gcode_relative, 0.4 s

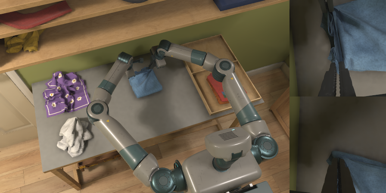R 812 42 853, 27 20 -94, -96 -7 -28, 4. L 798 186 853, 27 -14 -95, -96 -7 -26, 8. Base. Camera -106 368 2191, 47 -14 -87, -30 -95 -1

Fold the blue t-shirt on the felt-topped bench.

T1 G91 G1 X-4.8 Y-0.4 Z-4.4 A0.0 B-0.4 C0.0 S19.9
T2 G91 G1 X-3.8 Y-0.4 Z-4.2 A0.0 B0.0 C0.0 S20.5
